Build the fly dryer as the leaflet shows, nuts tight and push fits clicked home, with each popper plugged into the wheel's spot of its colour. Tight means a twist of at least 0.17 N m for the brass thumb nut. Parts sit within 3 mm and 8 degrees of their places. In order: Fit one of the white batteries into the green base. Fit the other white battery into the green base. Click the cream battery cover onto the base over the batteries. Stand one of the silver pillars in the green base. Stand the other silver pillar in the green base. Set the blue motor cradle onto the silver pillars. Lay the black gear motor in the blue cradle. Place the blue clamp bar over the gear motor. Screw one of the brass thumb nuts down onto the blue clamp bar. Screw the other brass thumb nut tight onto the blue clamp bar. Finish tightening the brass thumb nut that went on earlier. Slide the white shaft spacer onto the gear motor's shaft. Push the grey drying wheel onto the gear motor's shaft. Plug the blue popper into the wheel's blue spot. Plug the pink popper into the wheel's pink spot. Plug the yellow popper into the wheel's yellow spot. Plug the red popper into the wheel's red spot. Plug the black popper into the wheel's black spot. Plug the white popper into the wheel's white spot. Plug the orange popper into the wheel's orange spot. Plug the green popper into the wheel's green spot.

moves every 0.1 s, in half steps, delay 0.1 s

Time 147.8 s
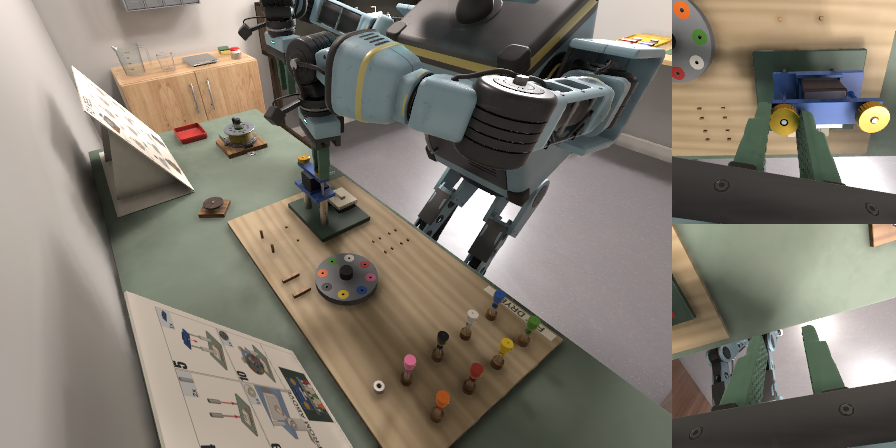C540 R468576474500600500450500587032e475536550 L490591400500600500477500597023e552546353

L500500500498606499500
L500500500498566499500e499500502
L500500500500522500500
hold
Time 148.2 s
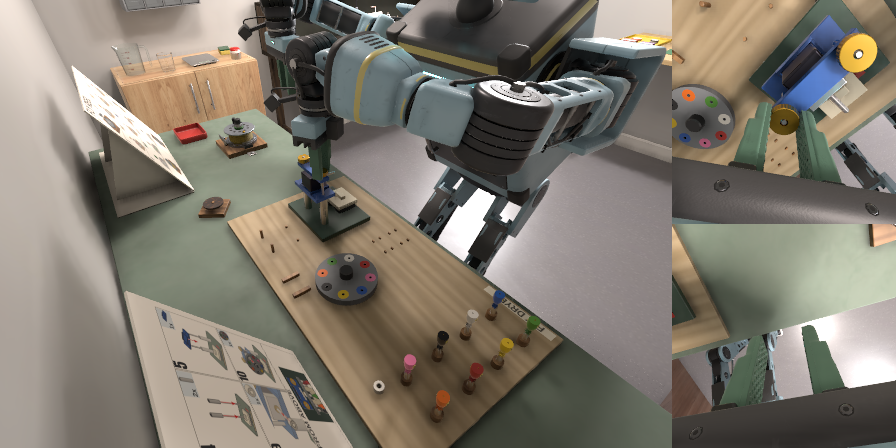C540 R468576474501600500450500587032e475536550 L490591400500600500546500589023e551548353

hold
L500500500500476500510
L500500500500450500508
L500502500499422502500e504492498
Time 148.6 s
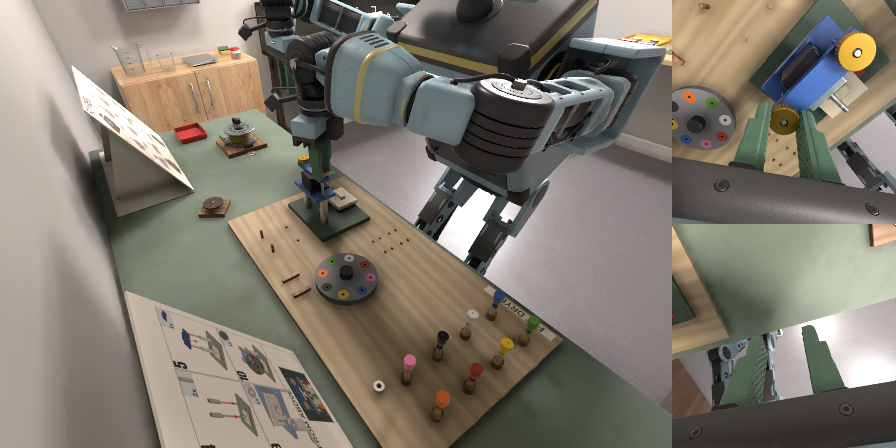C540 R468576474501600500450500587032e475536550 L490591400500600500541500591026e551547353

L500502500501398503500
L500500500502388501500
L500498500502386501500e503488499
L500500500500386500500
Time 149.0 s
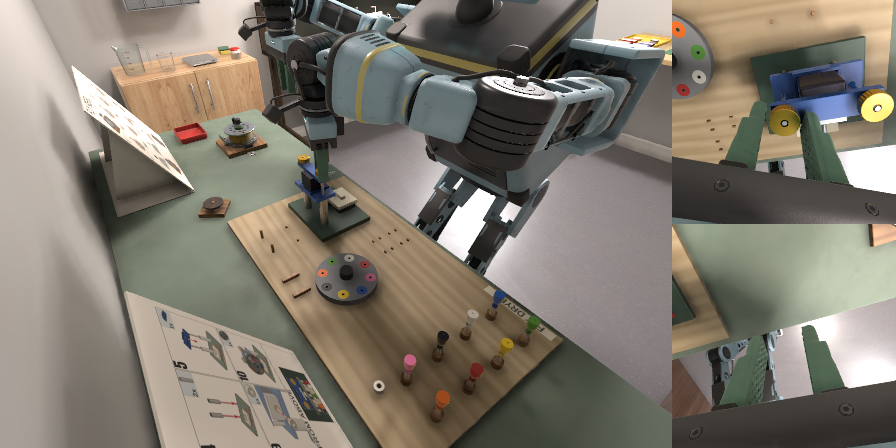C540 R468576474500600500450500587032e475536550 L490592400499600500471500596031e552546353

L500500500500386500500
L502500501500388500500e500490500
L500500500500388500500
L500500500502388501500e503482502
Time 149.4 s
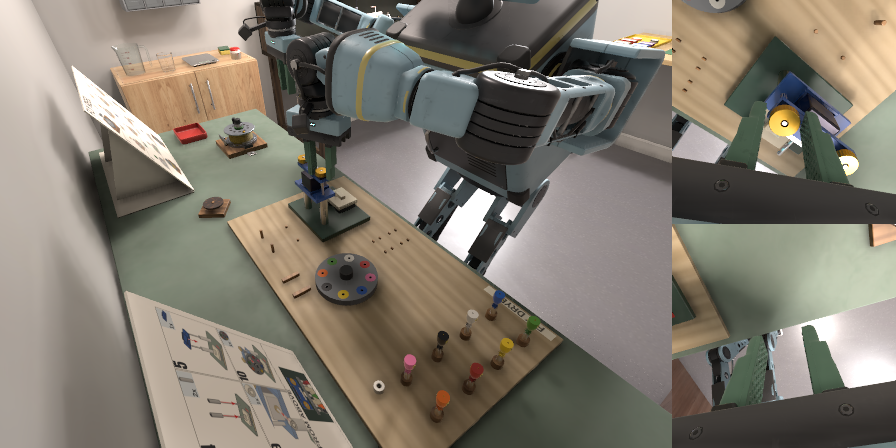C540 R468576474501600500450500587032e475536550 L490592400499600499408500540031e552544353

L500500500502386501500
L500498500500386500500
L500500500500386500500e499488504
L500500500500388500500
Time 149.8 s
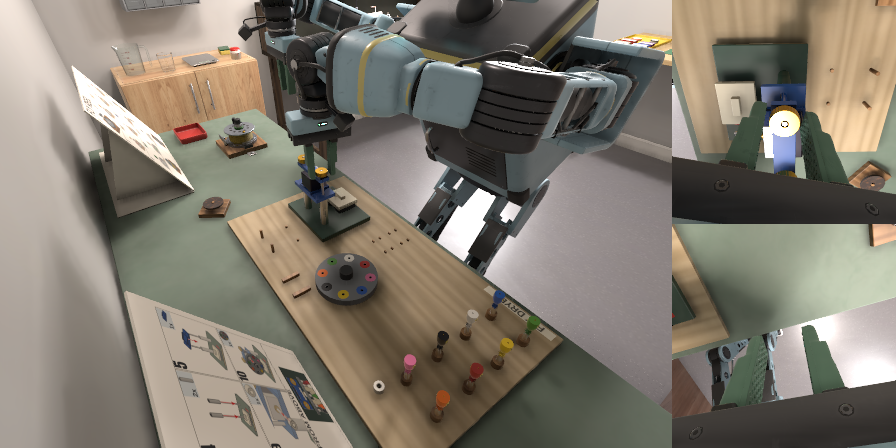C540 R468576474501600500450500587032e475536550 L490592400500600500411499455031e552541354

L500500500502388501500e503482502
L500500500502386501500
L500500500500386500500
L500500500500386500500e502486504
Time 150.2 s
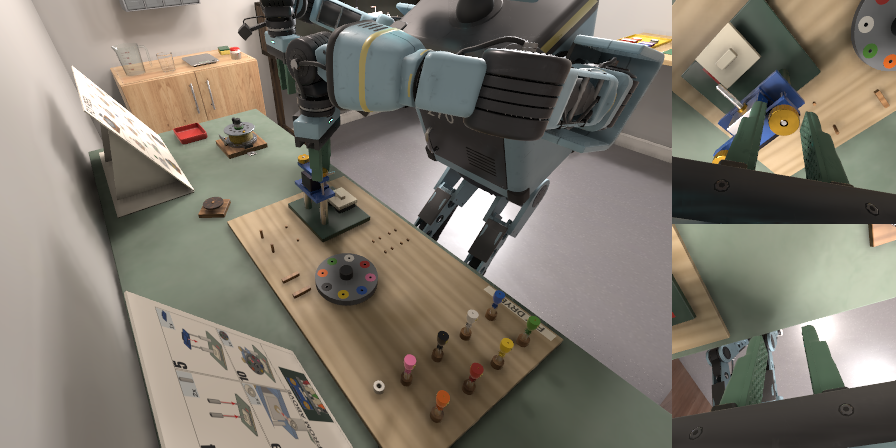C540 R468576474500600500450500587032e475536550 L490591400499600500476500403031e553538354

L500498500500386500500
L500500500502388501500e505482503
L500500500502388501500
L500498500500388500500e503480507
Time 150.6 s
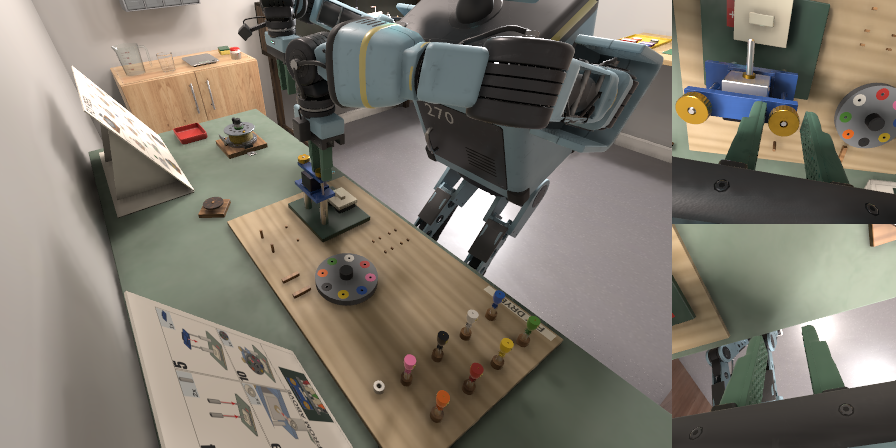C540 R468576474501600500450500587032e475536550 L490592400500600500559500419031e553534355

L500500500500386500500
L500500500500386500500e503476509
L502502501500388500500
L500498500499386502500
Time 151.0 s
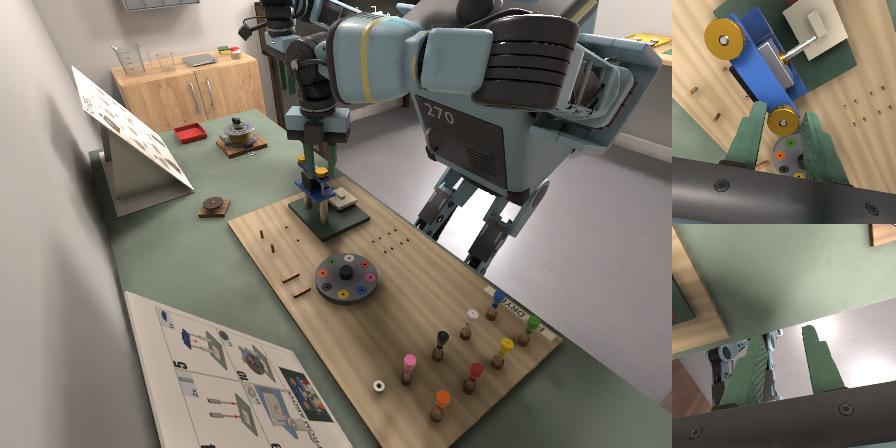C540 R468576474501600500450500587032e475536550 L490592400500600500600500492031e554530357

L500500500500394500500e503480509
L500500500502436501500
L500500500500478500500
hold
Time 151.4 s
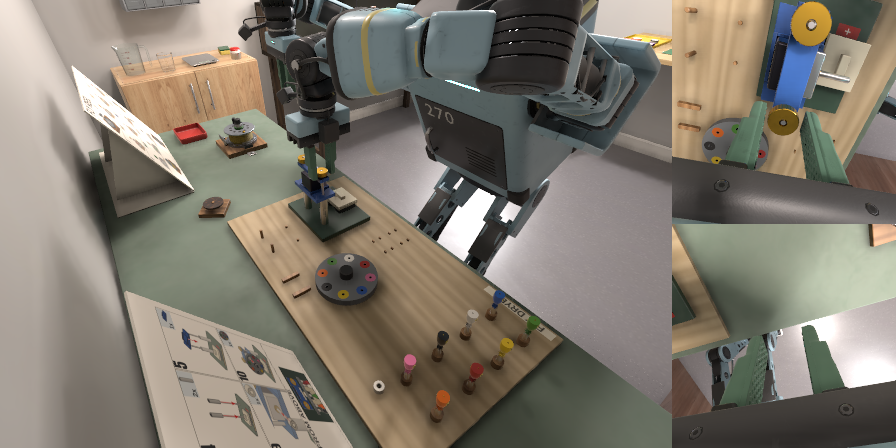C540 R468576474501600500450500587032e475536550 L490592400500600500581500559031e555526358

hold
L500500500500524500469
L500500500500552500500
L501500498500580500500e501512491
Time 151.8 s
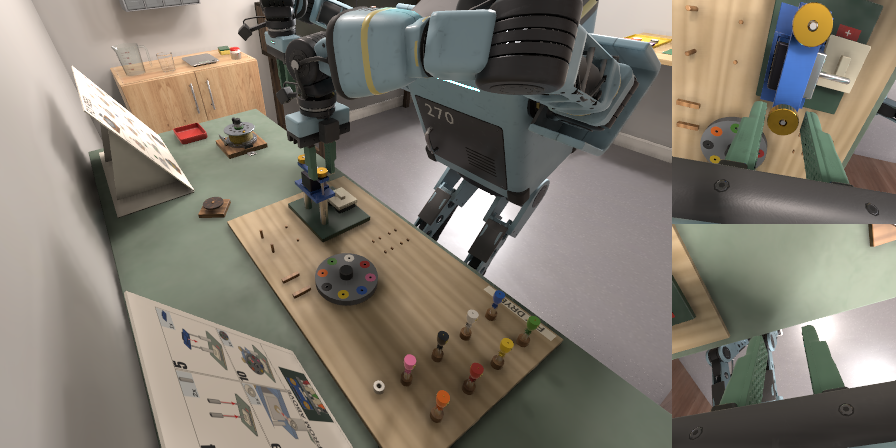C540 R468576474501600500450500587032e475536550 L490591400500600500584500555027e555526358

L502500501500602500500
L502500501500612500500
L502500501500614500500e498518492
L502500501500614500500
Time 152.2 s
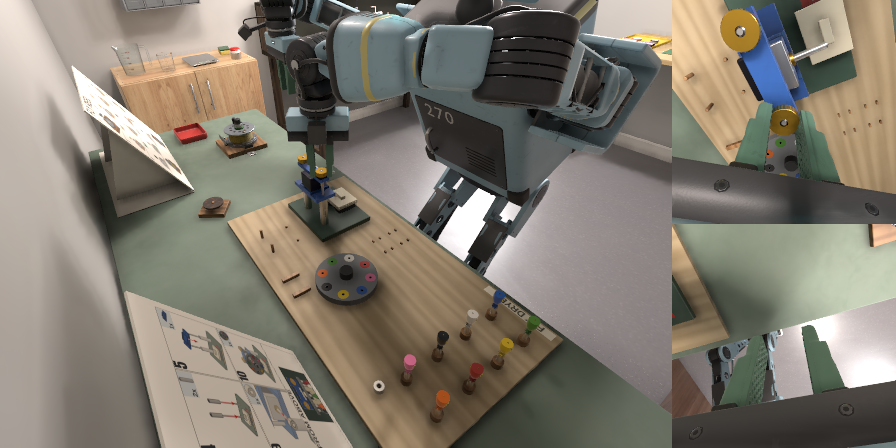C540 R468576474501600500450500587032e475536550 L490591400499600500599501486022e554531356

L502500501498612499500
L502500501498614499500e495518497
L502500501499614497500
L503500499499612497500e498514496
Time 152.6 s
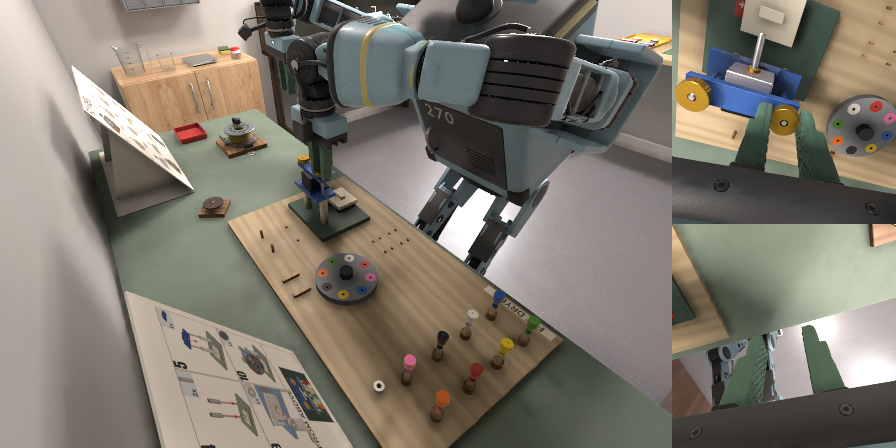C540 R468576474501600500450500587032e475536550 L490592400499600500553500415022e554535355

L503500499498614499500
L502500501498614499500
L502500501498612499500e494512501
L500500500498614499500
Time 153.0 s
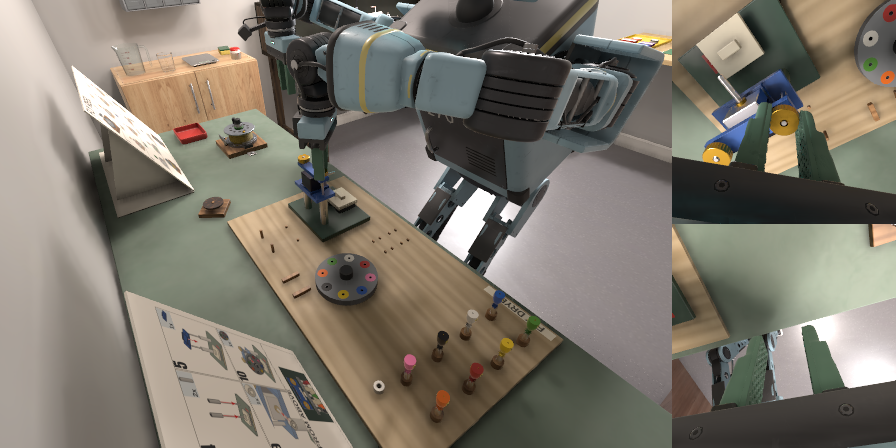C540 R468576474501600500450500587032e475536550 L490592400499600500470500405022e553539354

L501500498498614499500
L501500498498612499500e498510499
L501500498498612499500
L500500500498614499500
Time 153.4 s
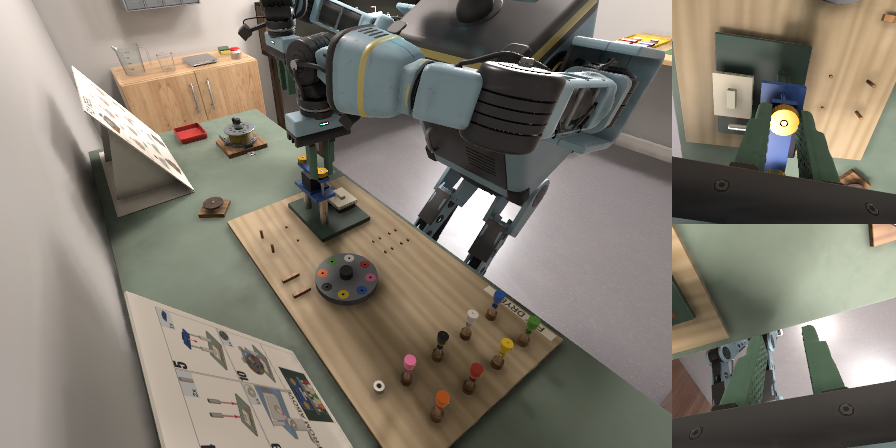C540 R468576474501600500450500587032e475536550 L490592400499600500408499461022e552542353

L500500500498614499500e496510499
L500500500498614499500
L500500500498612499500e498504499
L500498500500612500500
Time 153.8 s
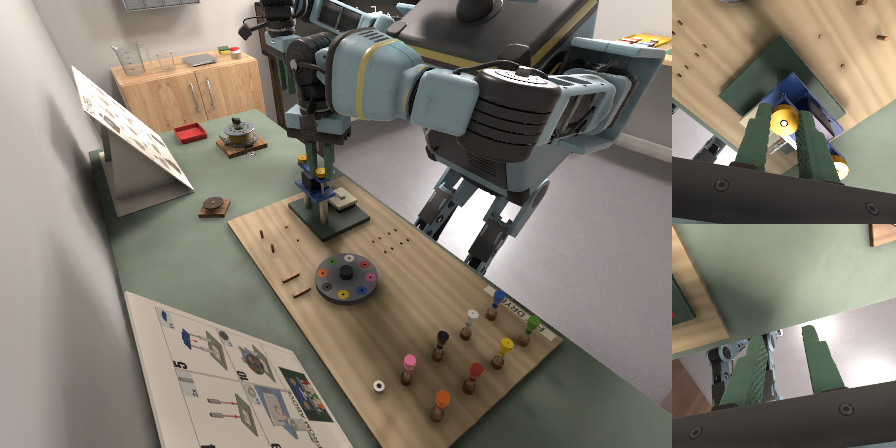C540 R468576474500600500450500587032e475536550 L490592400499600500411500546022e552544353

L500498500498612499500
L500498500498614499500e496508502
L500498500498612499500
L500498500498614499500e501508498
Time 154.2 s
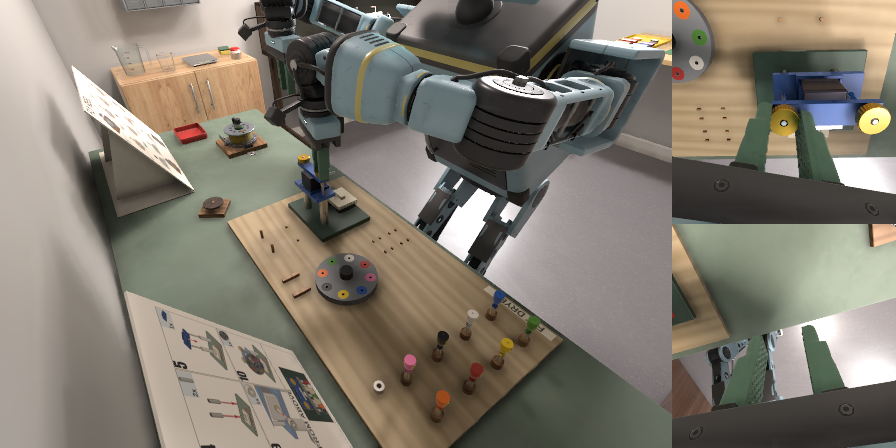C540 R468576474500600500450500587032e475536550 L490592400499600500477500597022e551546353

L500498500498606499500
L500498500500564500500
L500498500500522500500
hold
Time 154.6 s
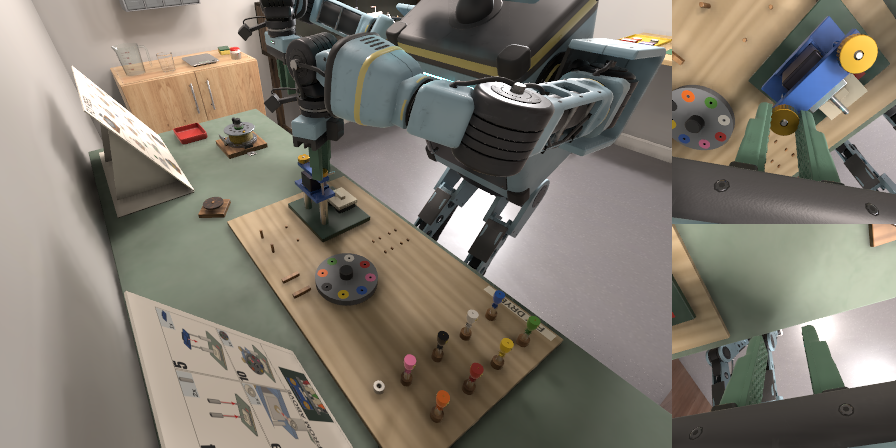C540 R468576474501600500450500587032e475536550 L490592400499600500546501589022e551548353

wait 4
L500496500
hold
hold
L500498500500478500510e503490499
L500498500500450500509
L500498500500420500500
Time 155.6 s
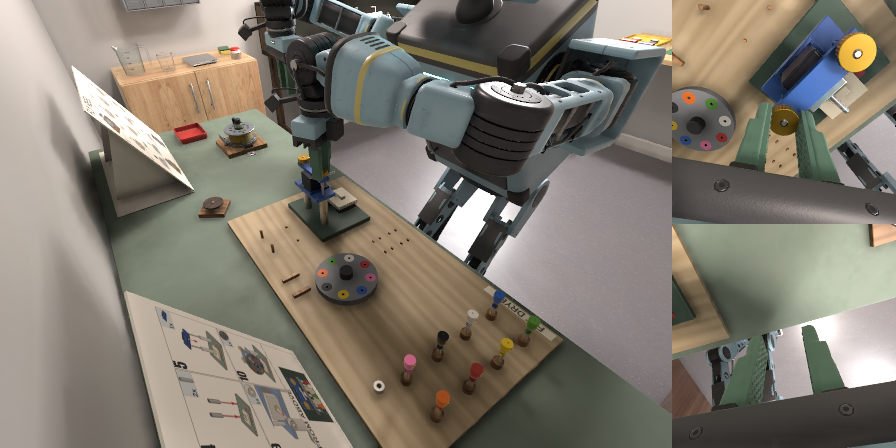C540 R468576474501600500450500587032e475536550 L490592400499600500541500591023e551548353

L503502499500398500500e499494502
L501502498500390500500
L500500500502388501500e504490498
L500500500502386501500
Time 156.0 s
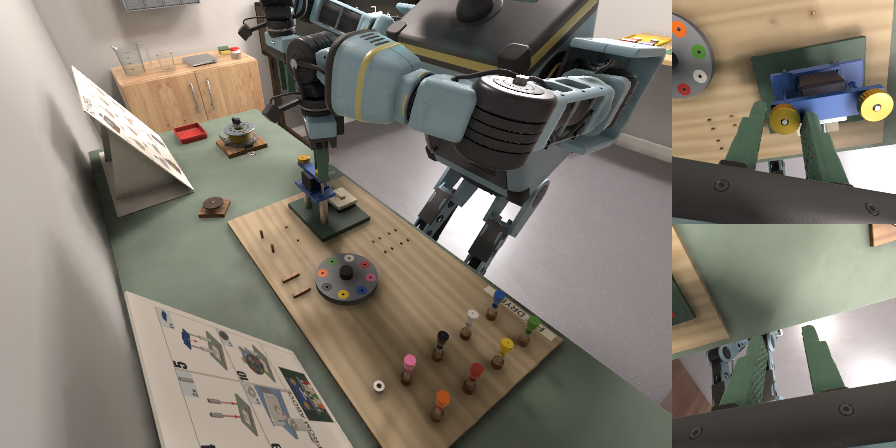C540 R468576474501600500450500587032e475536550 L490591400499600499471500596031e551546353

L500500500500386500500e502488501
L500500500500386500500
L500500500500388500500
L500502500500388500500e500490500
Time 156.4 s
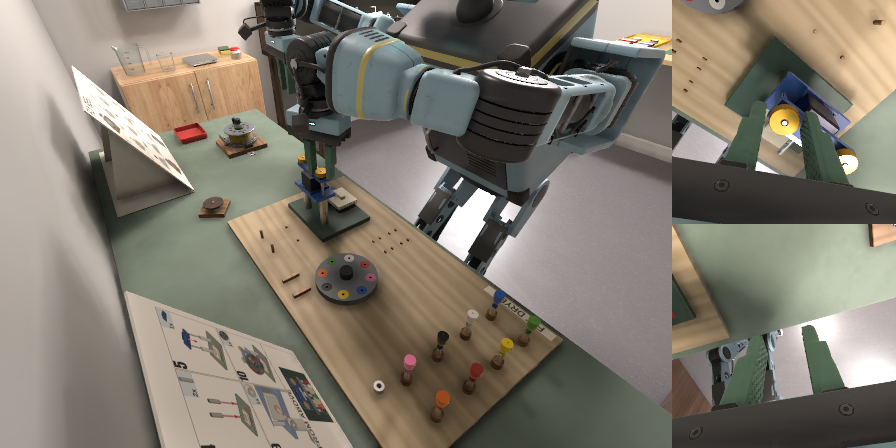C540 R468576474500600500450500587032e475536550 L490591400499600500408499540031e552544353

L500500500500388500500
L500498500502386501500e503482502
L500500500502386501500
L500500500500388500500
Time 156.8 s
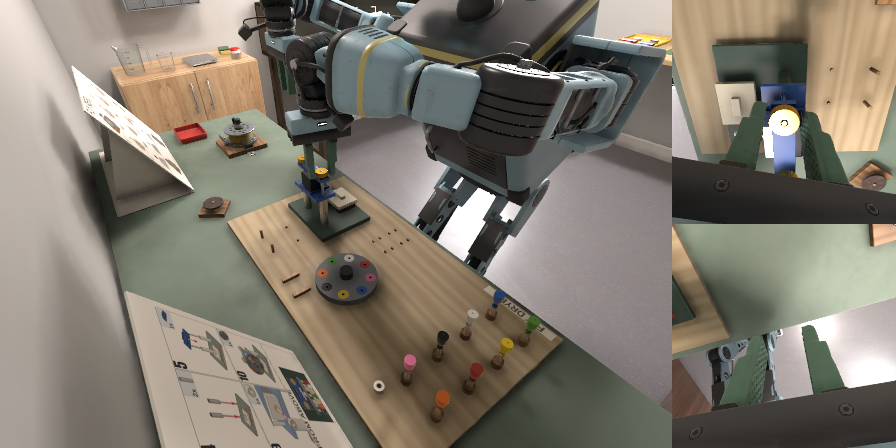C540 R468576474501600500450500587032e475536550 L490592400500600500410499456031e552541354

L500500500500388500500e502484504
L500500500500386500500
L500498500500386500500
L502500501502386501500e503484502
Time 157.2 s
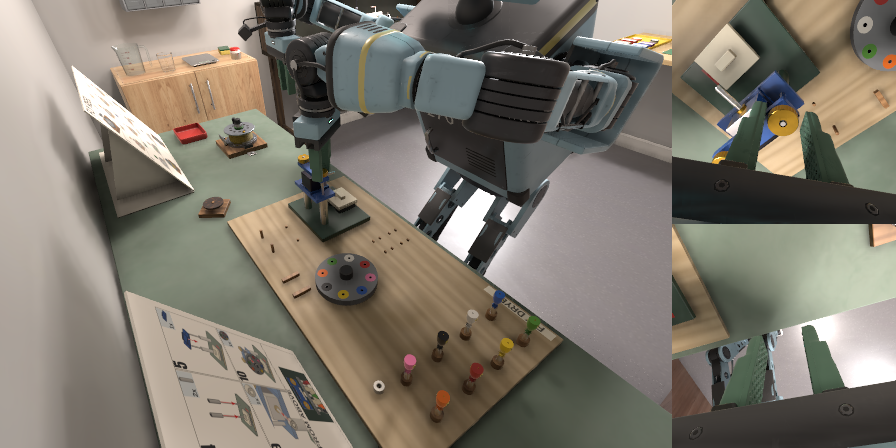C540 R468576474501600500450500587032e475536550 L490591400500600499475499403031e553538354

L500500500502388501500
L500500500500388500500e503478507
L500500500500388500500
L500498500499386502500
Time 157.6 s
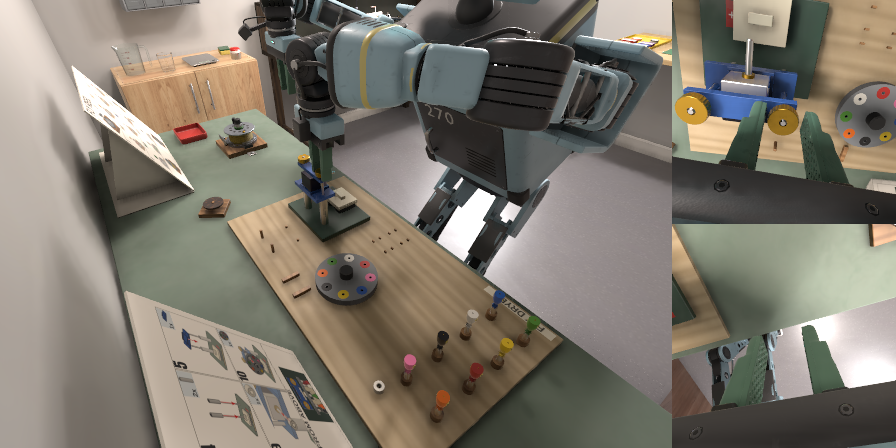C540 R468576474500600500450500587032e475536550 L490592400500600500558500418031e553535355

L500502500500388500500e503482507
L500500500502388501500
L500500500502386501500e504476508
L500500500500386500500
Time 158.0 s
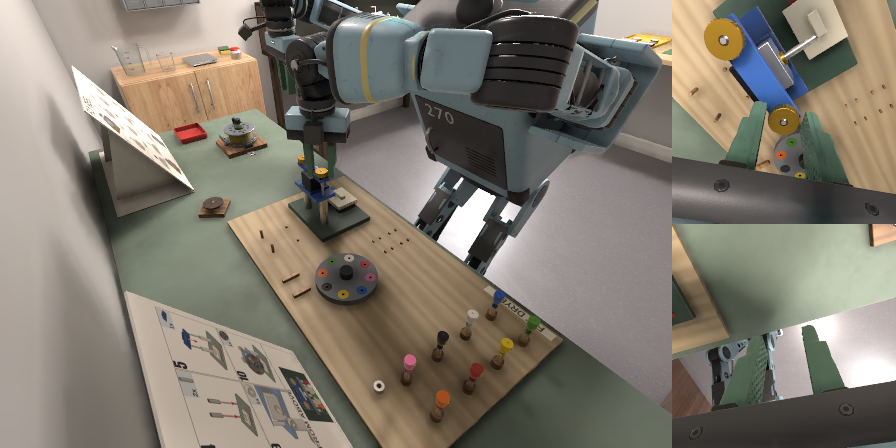C540 R468576474501600500450500587032e475536550 L490591400500600500600500491031e554531356

L500498500500396500500
L500500500500434500500
hold
hold
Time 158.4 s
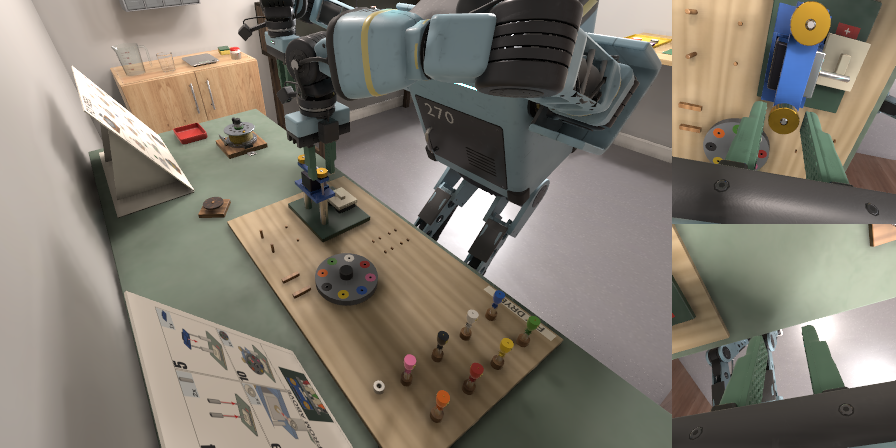C540 R468576474501600500450500587032e475536550 L490591400500600500581500558031e555527358

hold
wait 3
L500502500
hold
hold
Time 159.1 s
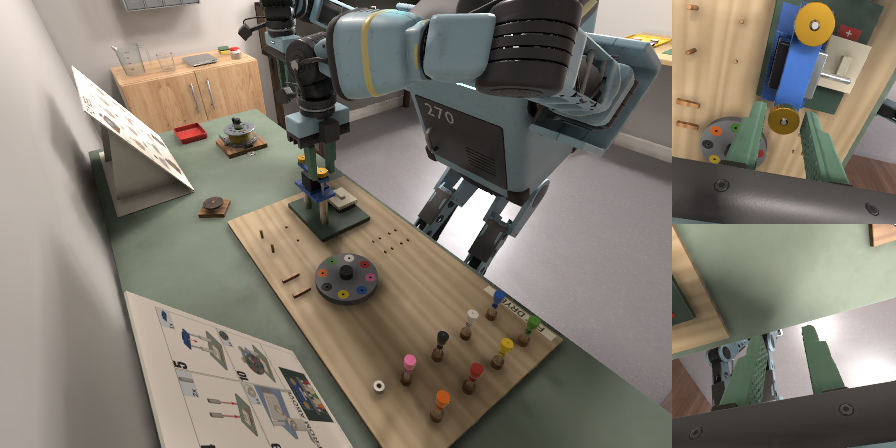C540 R468576474501600500450500587032e475536550 L490592400500600500581500559031e555527358

hold
L500500500500500500492
hold
hold
L502500501500500500492
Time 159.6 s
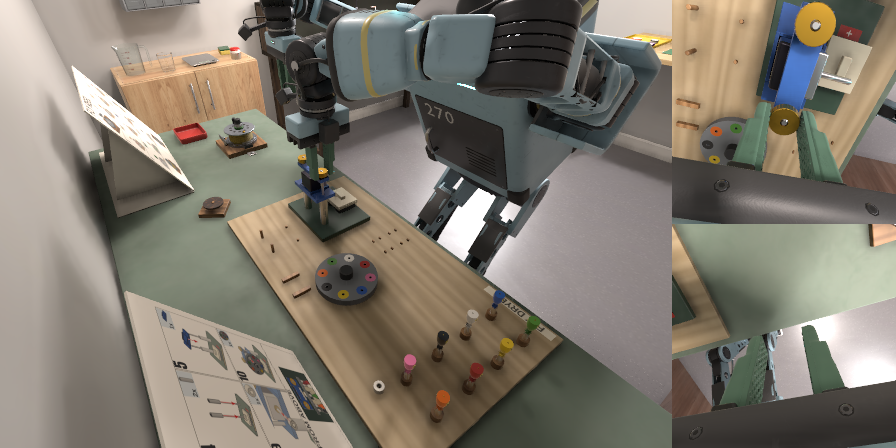C540 R468576474501600500450500587032e475536550 L490592400500600500581500559025e555527358

hold
L502500501500500500492
L502500501500512500500
L502500501500534500500e501502498
